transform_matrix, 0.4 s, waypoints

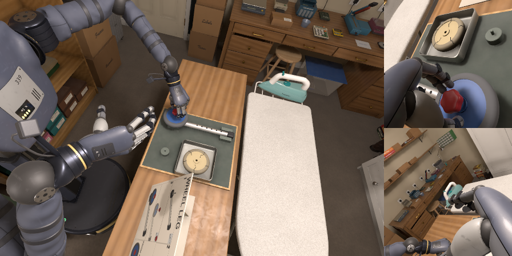R 439 -59 491, -2 96 -27, 100 4 7, 96, tips 15 -12 123, 21 106 124, 4 106 125, -13 107 122, -28 104 102. L 540 252 111, 0 0 -100, -61 79 0, 45, tips 15 -17 124, 23 -77 125, 6 -76 125, -9 -40 65, -21 -38 58. Camera 576 -346 888, 5 55 -83, 99 8 11
right matrix: -0.075 0.997 -0.022 0.439 0.265 0.041 0.963 -0.059 0.961 0.067 -0.268 0.491; gripper: 0.096; thumb: 0.015 -0.012 0.123; index: 0.021 0.106 0.124; middle: 0.004 0.106 0.125; ring: -0.013 0.107 0.122; little: -0.028 0.104 0.102
left matrix: -0.793 -0.609 -0.002 0.540 -0.609 0.793 0.004 0.252 -0.001 0.004 -1.000 0.111; gripper: 0.045; thumb: 0.015 -0.017 0.124; index: 0.023 -0.077 0.125; middle: 0.006 -0.076 0.125; ring: -0.009 -0.040 0.065; little: -0.021 -0.038 0.058

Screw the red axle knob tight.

right matrix: -0.075 0.997 -0.023 0.439 0.265 0.043 0.963 -0.060 0.961 0.066 -0.268 0.491
left matrix: -0.546 -0.838 -0.006 0.539 -0.838 0.546 -0.001 0.252 0.004 0.004 -1.000 0.111; middle: 0.006 -0.077 0.125; ring: -0.009 -0.040 0.066; little: -0.021 -0.039 0.059
